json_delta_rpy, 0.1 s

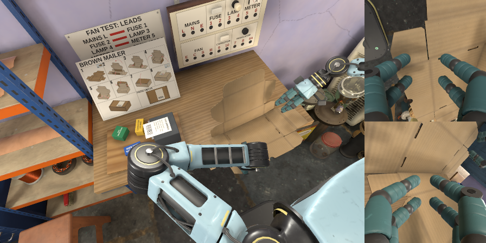R 443 -195 884, 12 73 -68, -53 62 57, 12, tips 19 -14 131, 19 14 131, -19 14 131, -19 -14 131. L 333 51 822, 32 -16 -94, 94 -11 33, 40, tips 19 28 131, 19 -28 131, -19 -28 131, -19 28 131. Base. Camera 110 311 1559, 56 -13 -82, -40 -91 -12

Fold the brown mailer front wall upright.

{"right": {"position": {"x": 0.4, "y": 9.5, "z": -3.3}, "rotation": {"roll": -1.3, "pitch": 2.8, "yaw": -3.1}}, "left": {"position": {"x": -2.1, "y": -4.8, "z": -0.2}, "rotation": {"roll": 0.0, "pitch": -0.6, "yaw": 0.0}, "grip": 0.35}}
